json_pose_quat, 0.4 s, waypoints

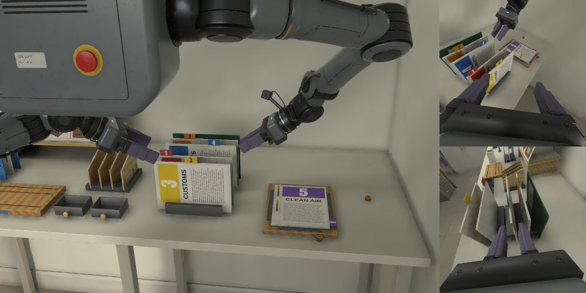R 447 -224 158, -1 83 -56, 100 0 0, 26. L 224 -16 238, 39 -73 -56, -88 -47 0, 94. Base. Camera -711 -369 673, 90 17 -41, 17 -98 -4
{"right": {"position": [0.447, -0.224, 0.158], "rotation": [0.332, -0.625, -0.626, -0.328], "gripper": 0.026}, "left": {"position": [0.224, -0.016, 0.238], "rotation": [0.239, 0.759, -0.453, 0.402], "gripper": 0.094}, "base": [0.000, 0.000, 0.000]}

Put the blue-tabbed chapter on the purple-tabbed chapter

{"right": {"position": [0.446, -0.198, 0.140], "rotation": [0.332, -0.624, -0.627, -0.327]}}
